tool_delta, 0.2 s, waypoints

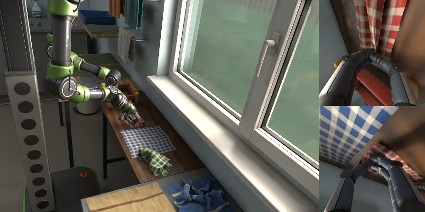R -63 790 1228, 36 88 30, -88 21 42, 0, tips 0 -3 144, 12 3 146, -12 4 146. L -141 789 1410, 53 76 39, -75 63 -22, 0, tips 0 5 144, 12 -1 145, -12 -2 147. Base. Camera 822, 5 48 88, 99 -10 0

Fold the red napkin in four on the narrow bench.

R499498502501500500500t500528480i500477487m500476486 L500499501501500500500t500473482i500521487m500525485 B500500500
